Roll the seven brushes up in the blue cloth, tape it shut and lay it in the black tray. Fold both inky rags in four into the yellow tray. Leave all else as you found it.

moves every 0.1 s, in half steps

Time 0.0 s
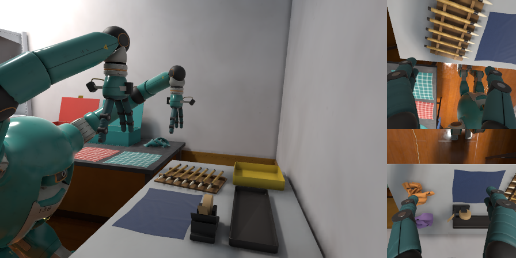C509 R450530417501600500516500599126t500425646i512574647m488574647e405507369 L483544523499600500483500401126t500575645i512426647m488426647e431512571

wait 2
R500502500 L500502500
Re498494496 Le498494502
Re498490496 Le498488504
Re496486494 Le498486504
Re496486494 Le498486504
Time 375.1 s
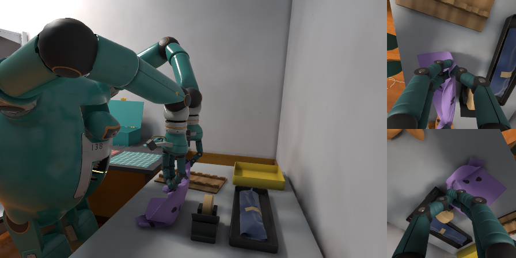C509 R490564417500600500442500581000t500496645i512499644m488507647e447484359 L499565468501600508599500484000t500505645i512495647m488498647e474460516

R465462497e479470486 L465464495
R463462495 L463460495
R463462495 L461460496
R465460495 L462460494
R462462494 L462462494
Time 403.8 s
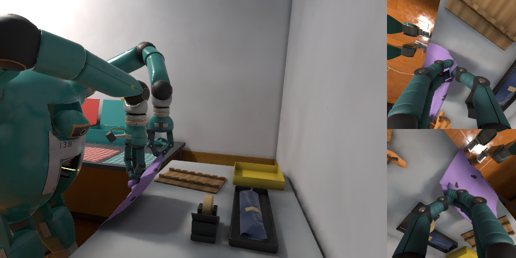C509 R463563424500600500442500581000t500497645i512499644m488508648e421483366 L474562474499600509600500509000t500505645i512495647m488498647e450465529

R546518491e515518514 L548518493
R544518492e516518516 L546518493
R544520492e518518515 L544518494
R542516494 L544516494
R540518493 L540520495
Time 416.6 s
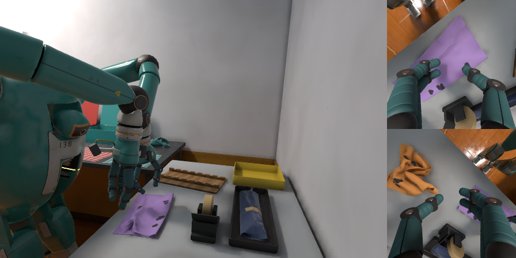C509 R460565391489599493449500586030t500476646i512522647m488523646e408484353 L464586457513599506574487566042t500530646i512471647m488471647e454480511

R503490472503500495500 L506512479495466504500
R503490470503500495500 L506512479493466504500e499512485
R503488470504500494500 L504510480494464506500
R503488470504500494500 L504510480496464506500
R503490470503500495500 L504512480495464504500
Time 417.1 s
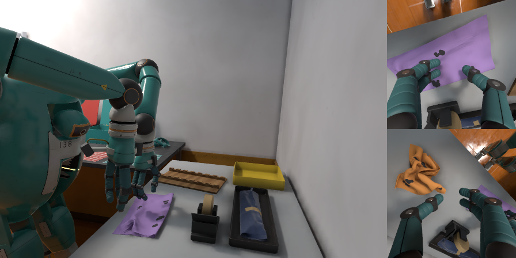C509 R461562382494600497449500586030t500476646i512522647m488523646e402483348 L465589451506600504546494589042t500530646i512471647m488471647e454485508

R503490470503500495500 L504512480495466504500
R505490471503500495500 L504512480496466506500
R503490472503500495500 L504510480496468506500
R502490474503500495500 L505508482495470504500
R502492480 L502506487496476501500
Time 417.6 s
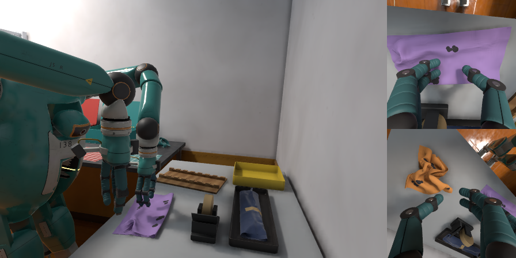C509 R462559374499600499449500586030t500476646i512522647m488523646e396483345 L466592445501600501516499599042t500530646i512471647m488471647e454489505

R503496489501500497500 L501506491498484501500
hold
R499500498
hold
hold
L500502500
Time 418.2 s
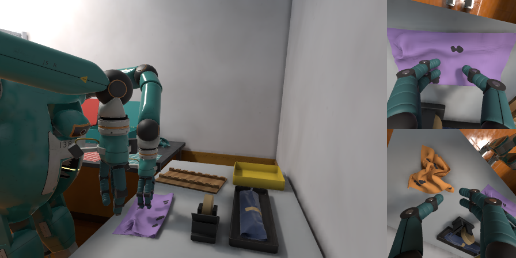C509 R462559373500600500449500586030t500476646i512522647m488523646e395483344 L466593444501600500509500600042t500530646i512471647m488471647e454490504

L500506500
L500512500
L502516499
L502516499
L500516500
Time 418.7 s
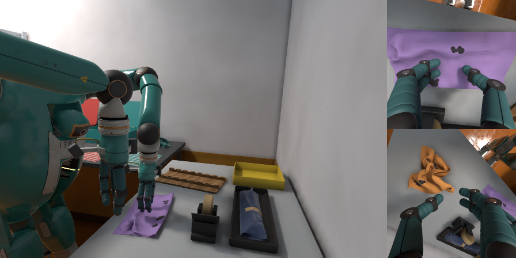C509 R462559373500600500449500586030t500476646i512522647m488523646e395483344 L467596444501600500510500600042t500530646i512471647m488471647e454492503

L500514500
L500510500
L500506500
L500504500
hold
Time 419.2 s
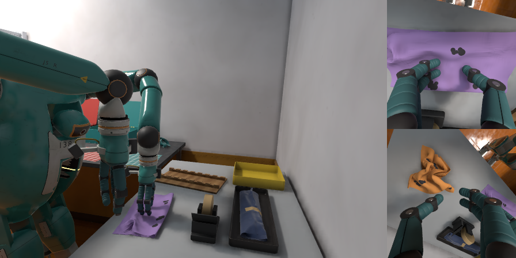C509 R462559373500600500449500586030t500476646i512522647m488523646e395483344 L467598444501600500510500600042t500530646i512471647m488471647e454494503

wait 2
L500502500
L500504500
L500506500
L500506500
L500508500
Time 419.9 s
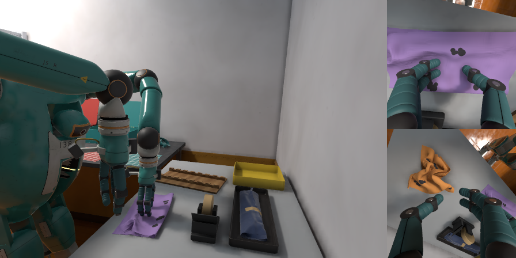C509 R462559373500600500449500586030t500476646i512522647m488523646e395483344 L467599444501600500509500600041t500530646i512471647m488471647e454495502

L500508500
L500508500
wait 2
R502500499 Lt500496500i500504500m500504500
Lt500495500m500505500
Lt500495500i500505500
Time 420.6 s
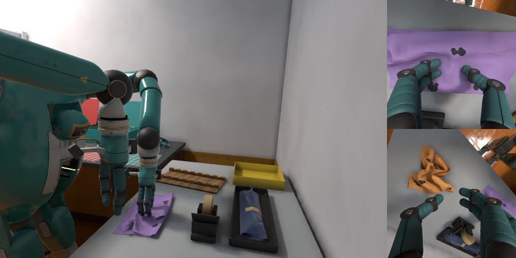C509 R462559373500600500449500586030t500476646i512522647m488523646e395483344 L467599444501600500509500600039t500529646i512473646m488473646e454495502

L498506501t500495500i500504500m500505500
Lt500495500i500504500m500505500
Lt500495500i500504500
Lt500495500i500504500m500504500
Lt500495500i500504500m500504500
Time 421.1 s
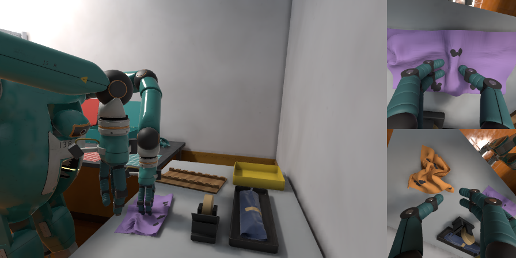C509 R462559373500600500449500586030t500476646i512522647m488523646e395483344 L467599444501600500509500600025t500521645i512479646m488480646e454495502

Lt500495500i500504500m500504500
Lt500496500i500504500m500504500
Lt500496500i500504500m500504500
Lt500496500m500504500
Lt500496500i500504500m500504500
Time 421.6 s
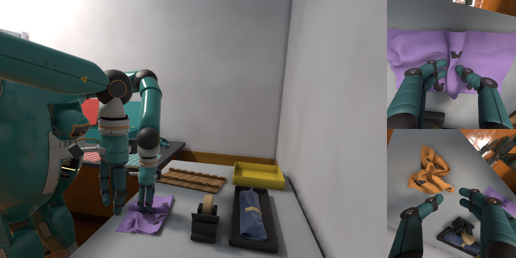C509 R462559373500600500449500586030t500476646i512522647m488523646e395483344 L467599444501600500509500600014t500515645i512484646m488485646e454495502

Lt500496500m500504500
Lt500496500i500504500m500504500
Lt500496500m500504500
L499508503t500496500i500504500m500505500
Lt500496500
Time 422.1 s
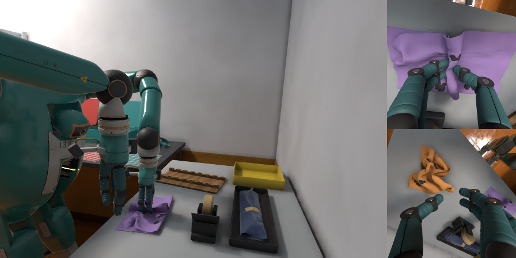C509 R462559373500600500449500586030t500476646i512522647m488523646e395483344 L467599444501600500509500600004t500510645i512489646m488490646e454495502

L498506501501500502500t500496500i500504500m500505500
Lt500496500m500505500
L498508501t500496500i500504500m500505500
Lt500501500m500506500
L498508501t500500499i500505500m500501499
L499508503t500500499i500505500
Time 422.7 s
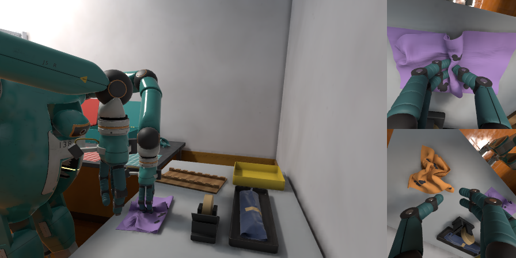C509 R462559373500600500449500586030t500476646i512522647m488523646e395483344 L467599443500600500509500600000t500510646i512492647m488494647e454495502

L499506503i500505500
L499506503i500506500
Lt500497499i500503499m500502499
Lt500491496i500507496m500507497
L499508503t500485493i500511494m500512495
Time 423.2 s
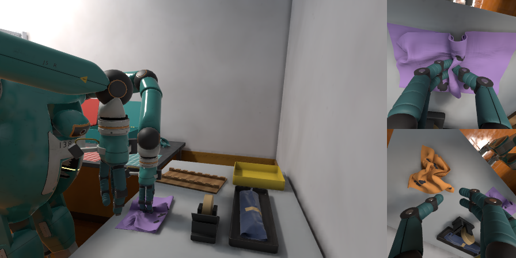C509 R462559373500600500449500586030t500476646i512522647m488523646e395483344 L467599443500600500509500600000t500510645i512495647m488493646e454495502

Lt500483492i500512494m500513495
Lm500512495
L499508503
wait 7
L499506503
hold
hold
hold
L498508501
hold
hold
L499506503
L499502503
L499498503
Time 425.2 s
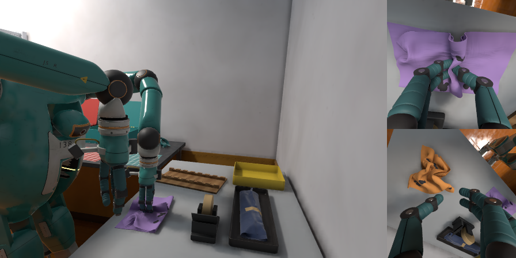C509 R462559373500600500449500586030t500476646i512522647m488523646e395483344 L467599444500600500509500600000t500509645i512495647m488494646e454495502

L498492501
L498482501
L500474500
L500468500
L500464500
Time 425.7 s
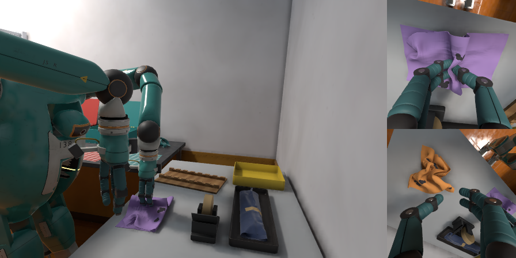C509 R462559373500600500449500586030t500476646i512522647m488523646e395483344 L466593444500600500509500600000t500509645i512495647m488495646e454491504

L500458500
L503452501
L501450502
L500448500
L502446499
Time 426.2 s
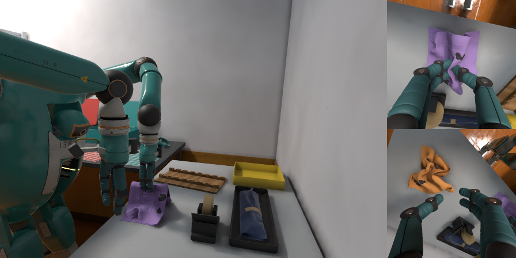C509 R462559373500600500449500586030t500476646i512522647m488523646e395483344 L467579444500600500509500600000t500509645i512495647m488495646e453483507

L501446502
L504448505
L506450506501502502500
L512452511
L514454516500502500500
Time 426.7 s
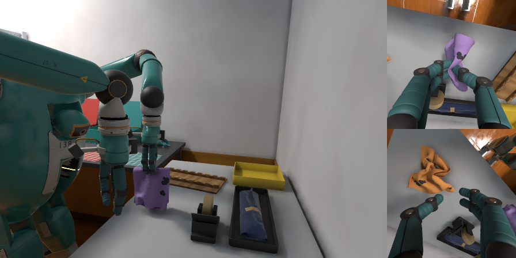C509 R462559373500600500449500586030t500476646i512522647m488523646e395483344 L469566446500600500510500599000t500509645i512495647m488495646e452475511

L514454518500502500500
L516458518500504500500
L516466518
L513472515
L508480510500502500500
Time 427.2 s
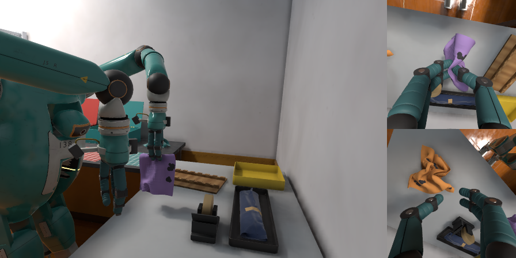C509 R462559373500600500449500586030t500476646i512522647m488523646e395483344 L472556450500600500512500599000t500509645i512495647m488495646e451470517

L506488506
L503494503
hold
hold
hold
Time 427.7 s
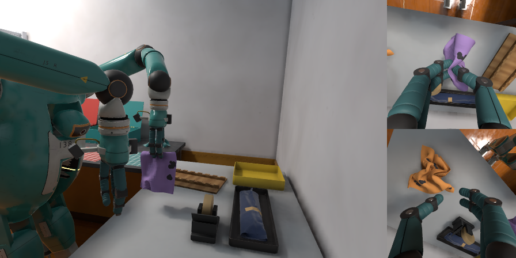C509 R462559373500600500449500586030t500476646i512522647m488523646e395483344 L473555451500600500513500599000t500509645i512495647m488495646e451469518

hold
hold
hold
hold
hold
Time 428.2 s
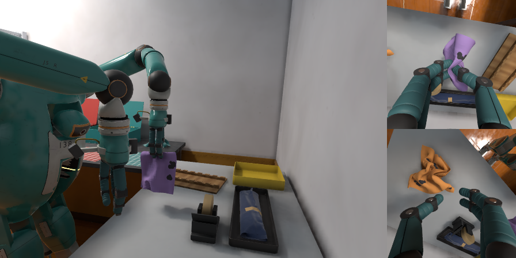C509 R462559373500600500449500586030t500476646i512522647m488523646e395483344 L473555451500600500513500599000t500509645i512495647m488495646e451469518

hold
hold
hold
hold
hold
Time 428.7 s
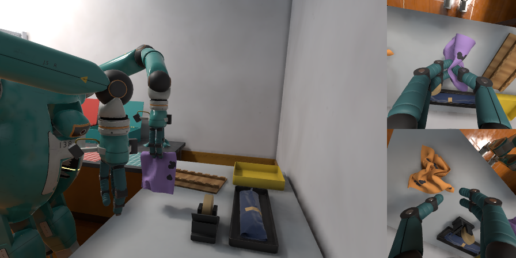C509 R462559373500600500449500586030t500476646i512522647m488523646e395483344 L473555451500600500513500599000t500509645i512495647m488495646e451469518

B506502500
B517505500
B531509500
B544513499
B552515499
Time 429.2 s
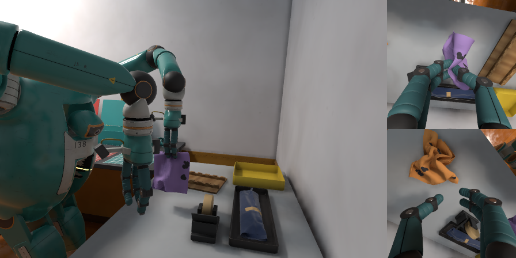C509 R474559374501600500449500586030t500476646i512522647m488523646e407483346 L485555452500600500513500599000t500509645i512495647m488495646e463469519

B557516499
B557517500
B554516500
B547514499
B536510499
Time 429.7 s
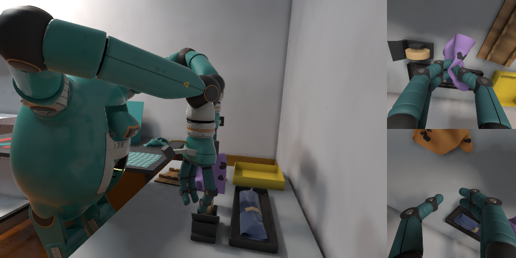C509 R508559378500600500449500586030t500476646i512522647m488523646e437483349 L518555456499600500513500599000t500509645i512495647m488495646e494469523

B523506500
hold
hold
hold
hold
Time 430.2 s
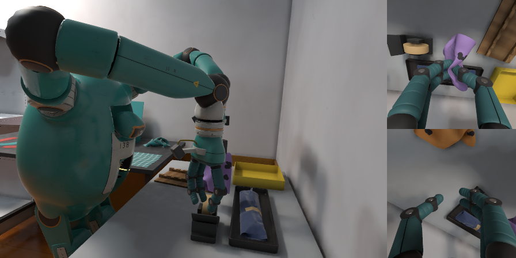C509 R510558378501600500449500586030t500476646i512522647m488523646e443483350 L521554456500600500513500599000t500509645i512495647m488495646e500469523

hold
hold
hold
L498498501
hold
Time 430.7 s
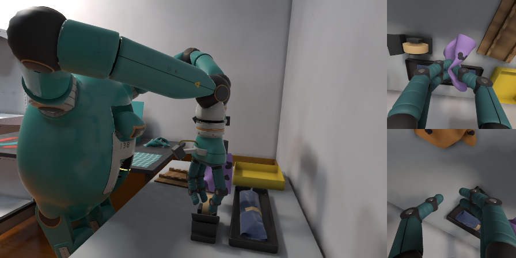C509 R510559378500600500449500586030t500476646i512522647m488523646e443483350 L521555456500600500513500599000t500509645i512495647m488495646e500469523

hold
hold
E501500
E515498
E542493
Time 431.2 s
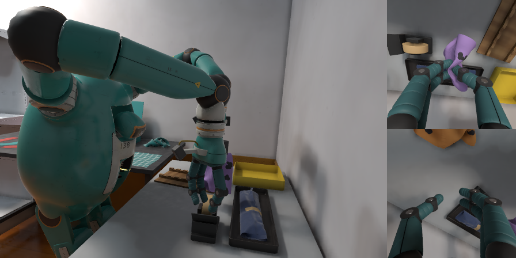C509 R511559378500600500449500586030t500476646i512522647m488523646e443483350 L521555456500600500513500599000t500509645i512495647m488495646e500469523

E576488
E603484
E613482
E604484
E576488
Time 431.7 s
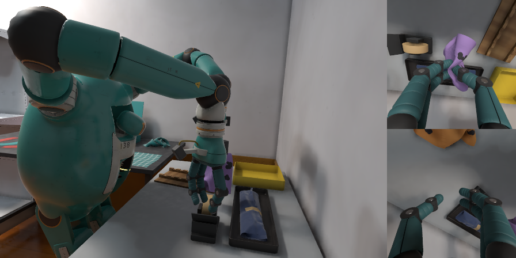C509 R511559378500600500449500586030t500476646i512522647m488523646e443483350 L521555456500600500513500599000t500509645i512495647m488495646e500469523

hold
hold
hold
hold
hold
